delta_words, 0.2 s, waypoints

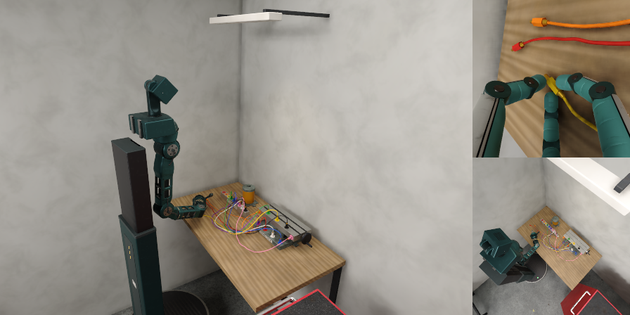R -234 1071 1776, -9 64 77, 7 77 -63, 15, tips 0 -16 153, 14 8 153, -14 8 152. Base. Camera 1940, 1 37 93, 100 -2 0

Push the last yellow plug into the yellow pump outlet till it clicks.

R down 3 away 1 tipaway 0 close 8t500505500i495497500m504498500
